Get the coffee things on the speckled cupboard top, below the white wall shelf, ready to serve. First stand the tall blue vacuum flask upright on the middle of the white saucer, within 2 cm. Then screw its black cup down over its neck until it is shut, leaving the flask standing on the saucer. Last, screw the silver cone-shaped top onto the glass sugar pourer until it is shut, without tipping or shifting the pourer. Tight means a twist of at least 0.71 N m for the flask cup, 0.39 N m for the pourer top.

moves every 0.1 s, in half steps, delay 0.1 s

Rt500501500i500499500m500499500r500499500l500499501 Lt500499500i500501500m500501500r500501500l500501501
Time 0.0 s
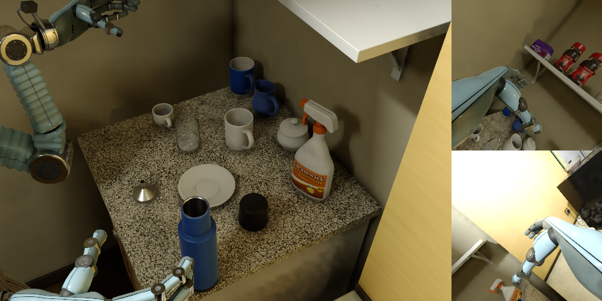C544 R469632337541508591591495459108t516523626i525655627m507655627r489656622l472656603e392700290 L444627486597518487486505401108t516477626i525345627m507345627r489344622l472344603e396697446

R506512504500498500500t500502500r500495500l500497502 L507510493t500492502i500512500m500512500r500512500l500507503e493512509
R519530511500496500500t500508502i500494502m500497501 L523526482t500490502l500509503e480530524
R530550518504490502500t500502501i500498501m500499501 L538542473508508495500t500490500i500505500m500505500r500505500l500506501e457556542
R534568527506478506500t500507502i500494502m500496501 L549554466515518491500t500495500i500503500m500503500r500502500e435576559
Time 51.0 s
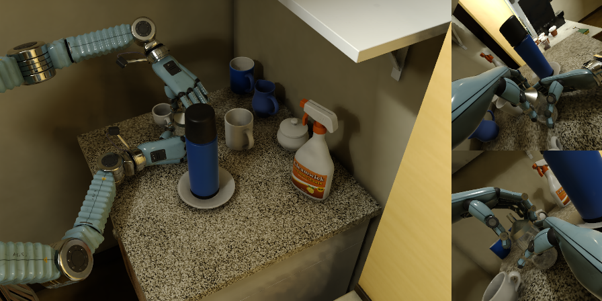C544 R468723502510517598599492491058t516553629i525627627m506629627r489632623l472636606e411717388 L470710497500600500431500572073t516455628i525366627m507365627r488366623l472364606e378667500

L498500502500454502500
Rt501514499l501498501 L498500498500446498500e424498550
L498500496500442498500
L498500496500438500500
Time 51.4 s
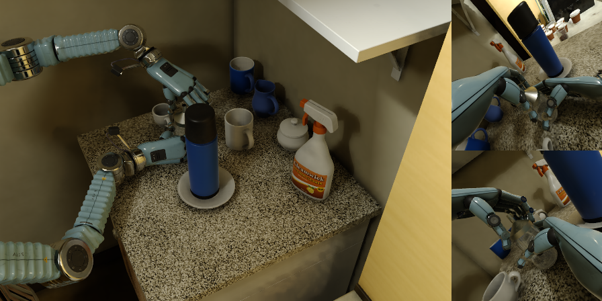C544 R468723502510517598599492491058t516553629i525627627m506629627r489632623l473636606e411717388 L470710497499600501413499548073t516456628i525367627m506366627r488366623l472363606e366668508

L498500496500436498500e469482517
L500500494500434498500e486508505
L502500496500432498500e506524496
Re506498500 L502500498500426500500
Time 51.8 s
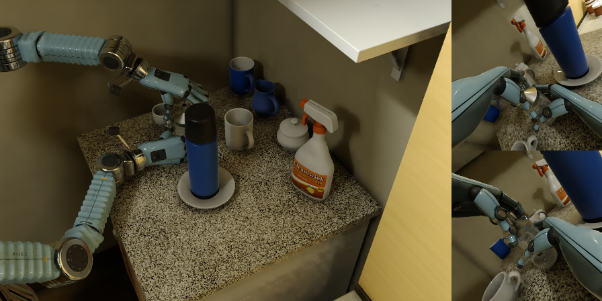C544 R468723502510517598599492491059t516553629i525627627m506629627r489632623l473636607e411717388 L469710496499600500400499501073t516456628i525367627m507366627r488366623l472363606e358665512

L504496498500416500500i500501500m500501500r500501500l500501500
L504496498502412498500r500502500l500502500
L502498498504412500500t500495500i500504500m500502500
L502498498502434502500t500499500i500502500m500501500
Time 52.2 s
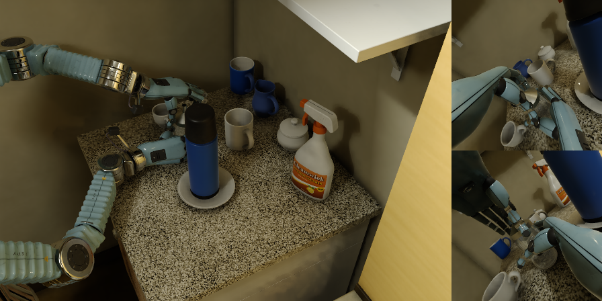C544 R468723502510517598599492491059t516553629i525627627m507629627r489632623l473636607e412717388 L470710496500600499418499443072t516456628i525367627m507367627r488367623l472365606e369670507

L502498498502470502500t500494500i500505500m500503500
Lt500500499i500499500m500501500
Li500501500m500501500r500501500l500501500
Lt500490500i500505500m500511500r500512500l500511500
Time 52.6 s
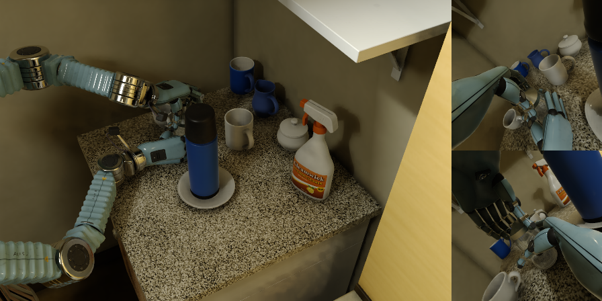C544 R468723502510517598599492491059t516553629i525627627m507629627r489632623l473636607e412717388 L470710496500600500439500421065t516451628i525371627m506369627r488368623l472365606e378670500

Lt500495500i500510500
Lt499500500i500501500m500505500r500505500l500504500
Lt500496500i499502500m500500499r500501500l500501500
Lt500488500i499506500m500502499
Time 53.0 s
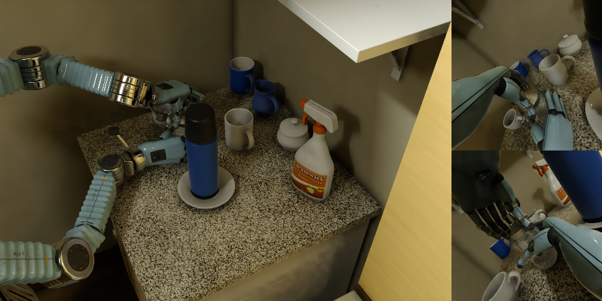C544 R468723502510517598599492491059t516553629i525627627m507629627r489632623l473636607e412717388 L470710496500600500439500421059t516450628i525374627m506374628r488378623l472375607e378670500

Lt501481499i499512499m500505499
L498500500500528500500t501482499m500507499
L498502502500570500500t501482499i499515499m500509499r500501500l500501500
L498504504498592500500e411488561
L498504504498598500500r500501500
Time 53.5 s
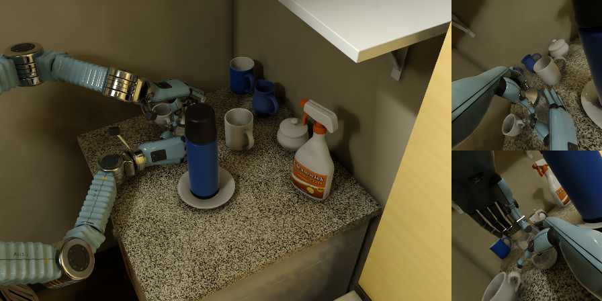C544 R468723501510517598599492491059t517553629i525628627m507629627r489632623l473635607e412717388 L470710496499600500421500439055t516445628i525373627m506373627r488378623l472376606e371670505

L498504502498592500500e440472533
L498502502498578498500
L500502504498568498500
L500502504500562498500
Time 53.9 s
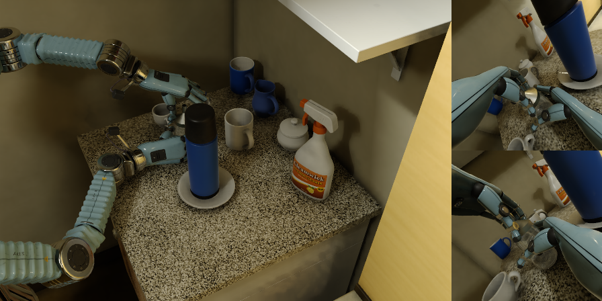C544 R468723502510517598599492491059t516553629i525628627m507629627r489632623l473635607e412717388 L469710496499600500400499502055t516445628i525373627m506373627r488379623l472376606e359665512

L500502502500554498500
L500500500500550500500
L502500502500550500500
L502502502500552500500
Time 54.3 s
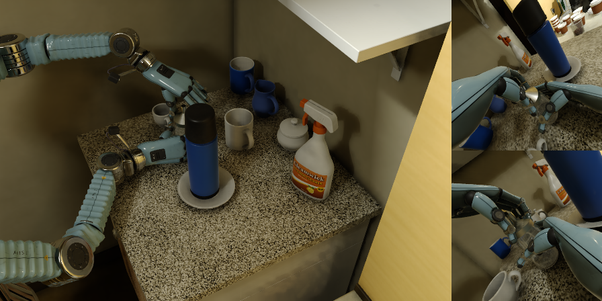C544 R468723502511517598599492490055t517554629i524626627m506625627r489631623l473636607e412717389 L470710497500600500410500543054t519444628i524373627m506374627r488379623l472376606e363669510

R500500498 L502502500500552500500
Rt499513499i500489501m499495500r501496501l499498501 L500502498500540500500t496484498
L498502496500520500500
hold
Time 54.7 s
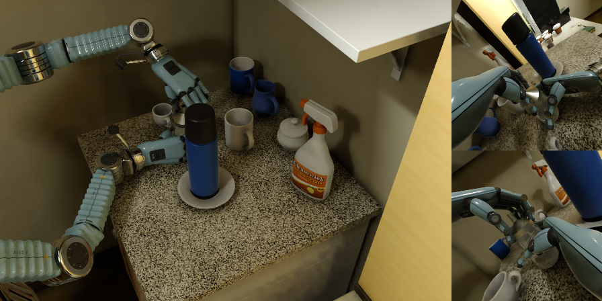C544 R468723502512517598599493489055t517554629i524625627m506625627r489631623l473636607e411717389 L470710497500600500429501570054t520444628i524372627m506375627r488379623l472376606e378668501

hold
L498502498500506500500t494484498
hold
R500500498t499512499i500490501m500496499r500497500l500498501
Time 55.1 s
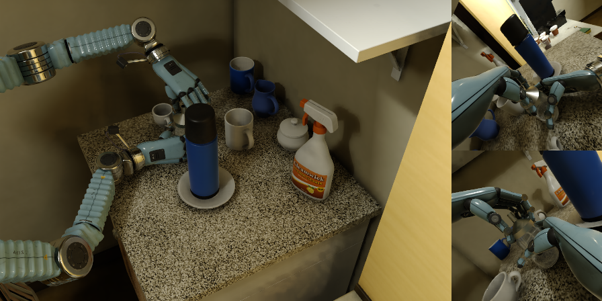C544 R468723502512517598599493489055t517554629i524625627m506624628r489631623l473636607e411717389 L470710497500600500430500571054t520444628i524372627m506375627r488379623l472376606e379667500

hold
hold
Rt499506500i500495501m500498500r500499500l500499500 L498502498500502500500t497492500i500509500m501504500
Rt500501500i500499500m500500501r500499500l500499500 L498500498500500500500t501500500i500501500m500501500
Rt500498500i500502500m500502500r500502500l500502500 L496500498500498500500t500502500i500498500m500498500r500498500l500498500
